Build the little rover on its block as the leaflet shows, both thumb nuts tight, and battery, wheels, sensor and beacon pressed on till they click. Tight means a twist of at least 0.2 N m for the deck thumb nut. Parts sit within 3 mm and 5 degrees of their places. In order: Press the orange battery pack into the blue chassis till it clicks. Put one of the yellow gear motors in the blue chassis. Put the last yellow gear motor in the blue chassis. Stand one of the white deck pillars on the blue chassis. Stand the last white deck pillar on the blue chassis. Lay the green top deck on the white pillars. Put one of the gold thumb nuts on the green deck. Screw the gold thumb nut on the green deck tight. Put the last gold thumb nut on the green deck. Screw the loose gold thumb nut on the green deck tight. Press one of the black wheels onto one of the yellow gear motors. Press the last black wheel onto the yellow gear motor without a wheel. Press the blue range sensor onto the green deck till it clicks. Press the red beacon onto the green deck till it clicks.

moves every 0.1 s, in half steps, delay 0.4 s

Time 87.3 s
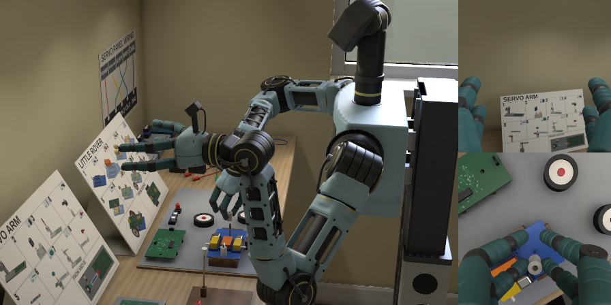C522 R498718687478596519564499577011t519486631i519513631m481514631r481486631e538654748 L460624569407507537537497593111t519566631i519434631m481434631r481566631e529694553

R504516499
R504526499
R504530499
R503536500498500501500
R503540500
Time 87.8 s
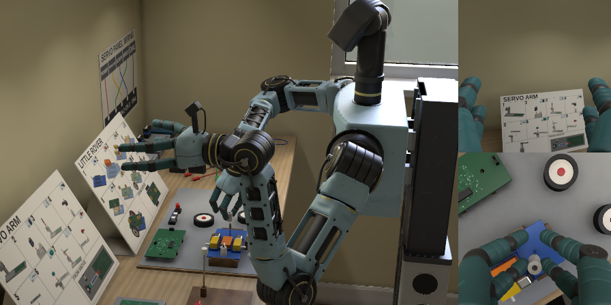C522 R498719687478596519564499577011t519486631i519513631m481514631r481486631e538655747 L460624569407507537537497593111t519566631i519434631m481434631r481566631e529694553

R503544500r500504499
R504542502
R501528502
hold
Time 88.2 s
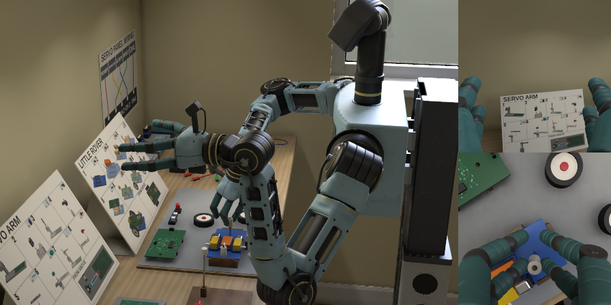C522 R499724687478596518563499577011t519486631i519513631m481514631r481486631e538657747 L460624569407507537537497593111t519566631i519434631m481434631r481566631e529694553

R503504500500500500500
hold
Rr500505499
hold
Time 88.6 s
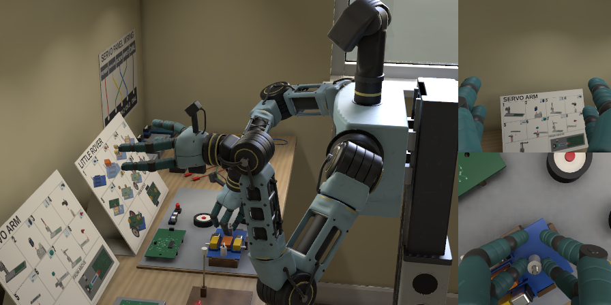C522 R498730687478596518563500577011t519486631i519513631m481514631r481486631e538660746 L460624569407507537537497593111t519566631i519434631m481434631r481566631e529694553

Rm500496498
hold
hold
hold
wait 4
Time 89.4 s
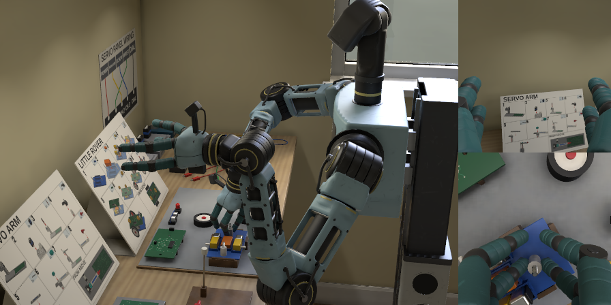C522 R499730687478596518563500577011t519486631i519513631m481514631r481486631e538660746 L460624569407507537537497593111t519566631i519434631m481434631r481566631e529694553

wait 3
Rm500495499
hold
hold
Rt500499500i500502500m500496499r500503498
Rt500493500i500508500m500504499r500496499
Rm500505499r500495498
Rm500506499r500494499
Rm500505500r500495500
Rr500497501
hold
R501484502
R501462502t500499500i500501500m500502501r500498501
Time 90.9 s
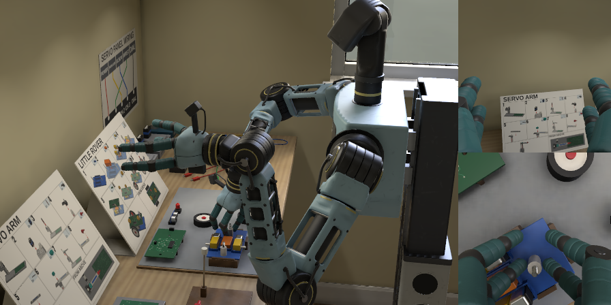C522 R499730687478596518563500577025t519479631i519520631m481519630r481481630e538660746 L460624569407507537537497593111t519566631i519434631m481434631r481566631e529694553

R490446500499508498500t500487500i500513500m500514500r500487500
R474440494497520495500t500475500i500525500m500525500r500475500
R449458490493536493500t500469500i500532500m500532500r500468500
R424486482489554491500m500524500
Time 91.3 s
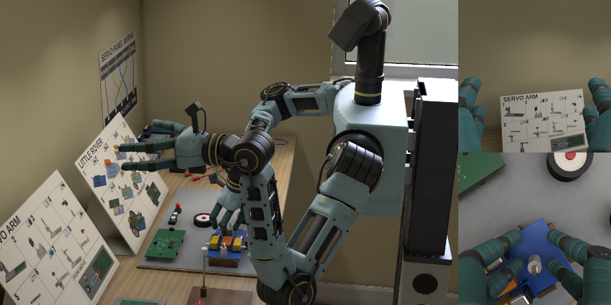C522 R499728687478596518563500577026t519479631i519521631m481521631r481479631e538659747 L460624569407507537537497593111t519566631i519434631m481434631r481566631e529694553

R407512482485568489500t500488499
R399524481483574490500
R397530479480576492500
R397530479479576495500
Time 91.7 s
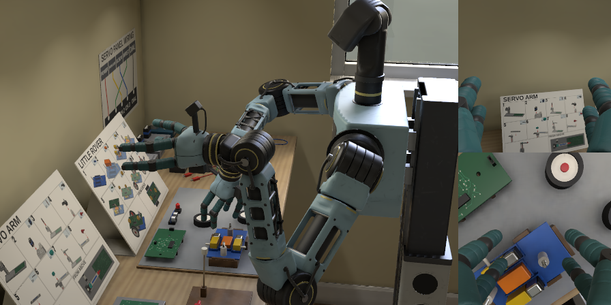C522 R492721686485597518575500566084t519449632i519549632m481549632r481451632e535657743 L460624569407507537537497593111t519566631i519434631m481434631r481566631e529694553

R399530481479576498500
R400530482481574501500
R415528487482564503500
R434522490488550504500
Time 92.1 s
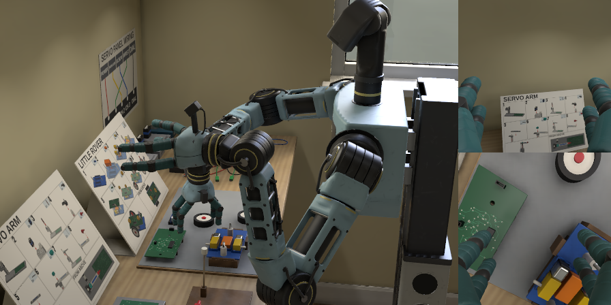C522 R477725683497599513594499535093t519445631i519555631m481554631r481445631e529660735 L460624569407507537537497593111t519566631i519434631m481434631r481566631e529694553

R459514494491534504500
hold
R493502500
hold
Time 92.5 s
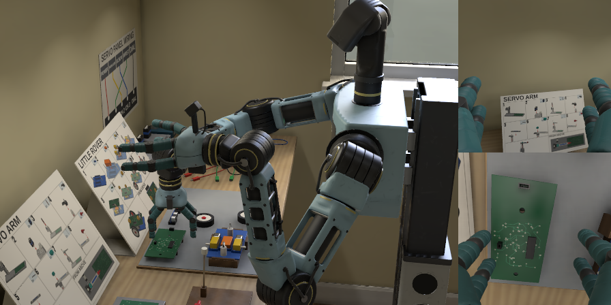C522 R461730679502600502600498493093t519445631i519555631m481555631r481445631e523664720 L460624569407507537537497593111t519566631i519434631m481434631r481566631e529694553

hold
hold
R503514500
R504530502501500502500
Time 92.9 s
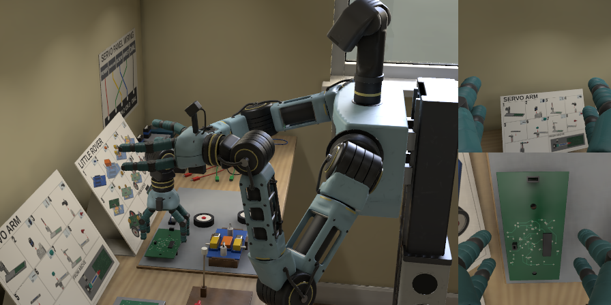C522 R458731679501600500599499485093t519445631i519555631m481555631r481445631e523664717 L460624569407507537537497593111t519566631i519434631m481434631r481566631e529694553

R502540503
R502540503
R502528503
hold
hold
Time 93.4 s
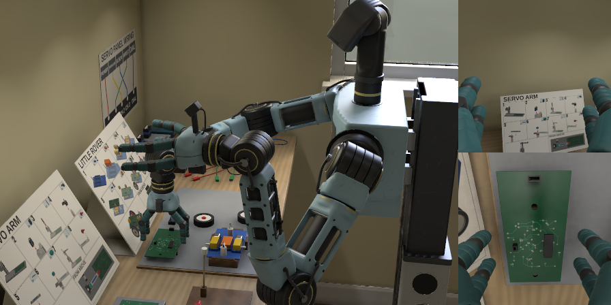C522 R458734678501600500599499485093t519445631i519555631m481555631r481445631e523666716 L460624569407507537537497593111t519566631i519434631m481434631r481566631e529694553

Rt500506500i500496500m500496500r500505500
Rr500509500
Rt500506500i500496500m500496500r500504500
Rt500505500i500496500m500496500r500504500
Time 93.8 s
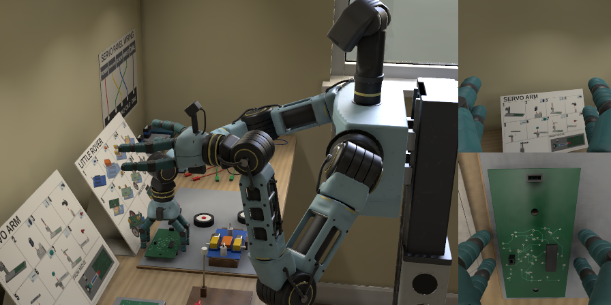C522 R458739679500600500599500485093t519445631i519555631m481555631r481445631e523667715 L460624569407507537537497593111t519566631i519434631m481434631r481566631e529694553

Ri500496500m500495500r500504500
Ri500495500
Ri500499500m500499500r500501500
Rt500508500i500489500m500489500r500510500
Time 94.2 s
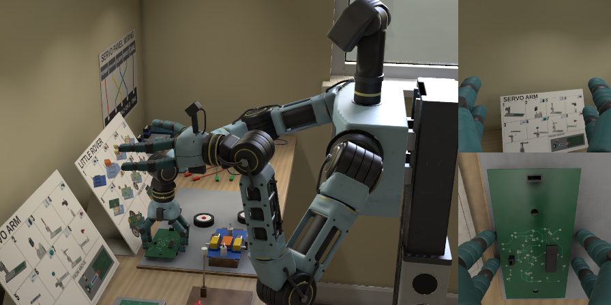C522 R458739679500600500599500485084t519451631i519551631m481551631r481451631e524667715 L460624569407507537537497593111t519566631i519434631m481434631r481566631e529694553

Rt500515500i500480500m500479500r500520500
Rt500516499i500477499m500477499r500522499
Rt500511500i500484500m500484500r500515500
Rt500507500i500489500m500489500r500509500
Rt500505500i500493500m500493500r500506500
Rt500503500i500495500m500495500r500503500
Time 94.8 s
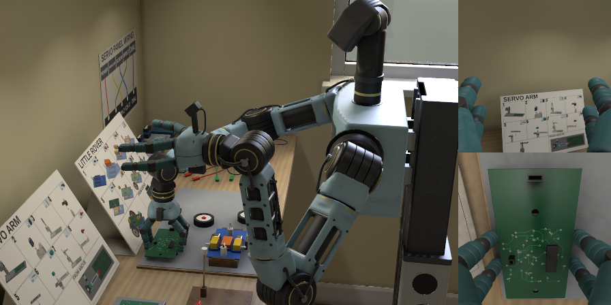C522 R458739679500600500599500485076t519455631i519547631m481547631r481455632e524667715 L460624569407507537537497593111t519566631i519434631m481434631r481566631e529694553

Rt500502500i500497500m500497500r500502500
Ri500498500m500498500r500501500
Rt500501500i500499500m500499500r500500501
R503486500m500499500r500499500
R503466500i500500501m500499501e497480510
R513446501t500503501i500496501m500496501r500503500
R530436498t500504501i500493501m500493501r500506500
R563438495t500507500i500489500m500489500r500510500
R598448490t500510500i500485500m500485500r500514500
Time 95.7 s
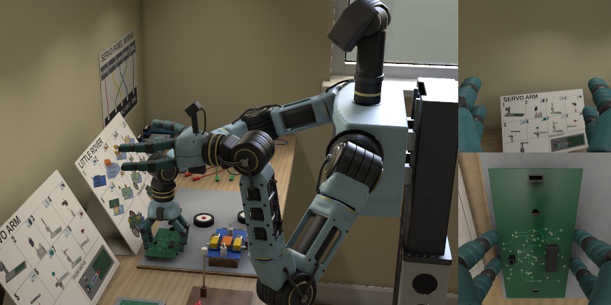C522 R458737679500600500599500485078t519455631i519549631m481548631r481453632e523667716 L460624569407507537537497593111t519566631i519434631m481434631r481566631e529694553

R620458487500502500500t500512500i500483500m500483500r500516500
R629466485t500510500i500486500m500486500r500513500
R616474487499502498500t500507500i500489500m500489500r500510500
R591482490t500506500i500492500m500492500r500507500e523496540
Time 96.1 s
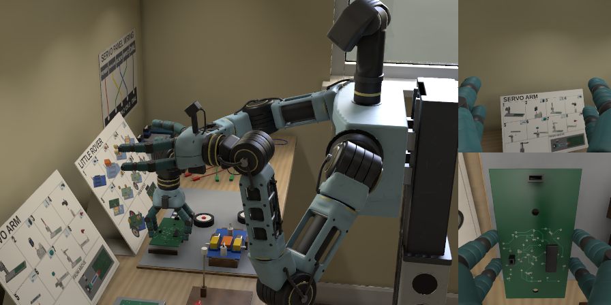C522 R465727678499600500599501485075t519455631i519547631m481547631r481455631e525663725 L460624569407507537537497593111t519566631i519434631m481434631r481566631e529694553

R560488495t500504500i500494500m500493500r500505500
Rm500494500r500504500
R514496500t500503500i500495500m500495500
Rr500504500
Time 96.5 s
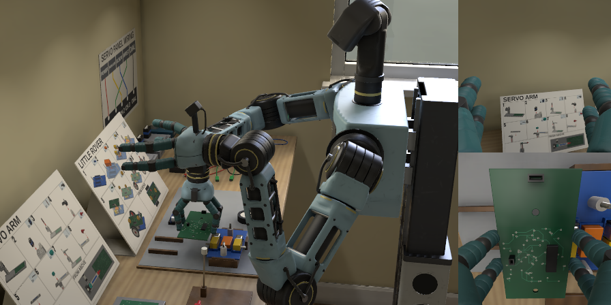C522 R484723675498600500599502484075t519456631i519547631m481547631r481455632e531664736 L460624569407507537537497593111t519566631i519434631m481434631r481566631e529694553

hold
Rr500503500
R506500501
R523502498
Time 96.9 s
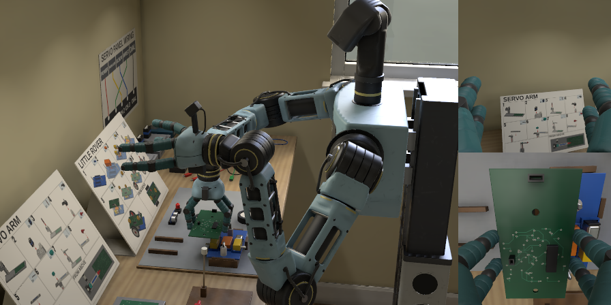C522 R487722675499600500599501484076t519455631i519548631m481547631r481455631e532663738 L460624569407507537537497593111t519566631i519434631m481434631r481566631e529694553

R543504495
R560506492t500503500
R566508493500500497500m500496500
R554512494
R537518496
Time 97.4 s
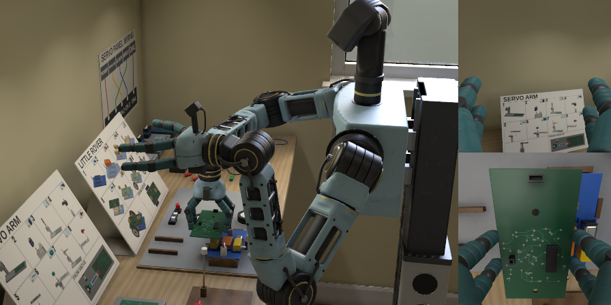C522 R490722675499600500599501484076t519455631i519548631m481547631r481454631e533663739 L460624569407507537537497593111t519566631i519434631m481434631r481566631e529694553

R520522498
R510522500
R504522502i500496501m500496501
R503522500r500503500
